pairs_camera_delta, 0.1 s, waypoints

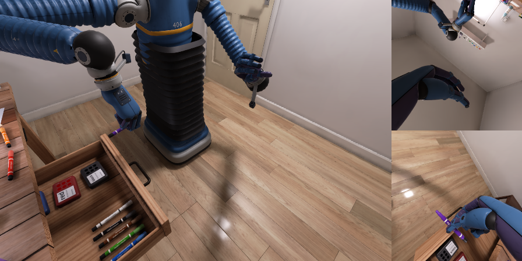R -227 -21 598, -36 51 79, 75 66 -8, 0, tips 16 35 144, 15 55 141, 6 36 75, -9 36 57. L 181 -161 510, 16 26 -95, 91 34 24, 20, tips 15 -24 145, 23 -59 142, 6 -59 142, -10 -60 137. Camera 583, 0 -73 -68

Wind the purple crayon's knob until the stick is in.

R: position x=+15 y=-50 z=+27 rotation rx=+8.4 ry=-12.5 rz=-8.5 thumb thumb_x=-1 thumb_y=+12 thumb_z=-1 index index_x=+1 index_y=-10 index_z=-4 middle middle_x=+0 middle_y=+0 middle_z=-2 ring ring_x=+0 ring_y=-1 ring_z=+0 | L: position x=-44 y=-17 z=+10 rotation rx=-8.7 ry=+7.5 rz=-8.0 grip=+1 thumb thumb_x=+0 thumb_y=+1 thumb_z=+0 index index_x=+0 index_y=+1 index_z=+0 middle middle_x=+0 middle_y=+0 middle_z=+0
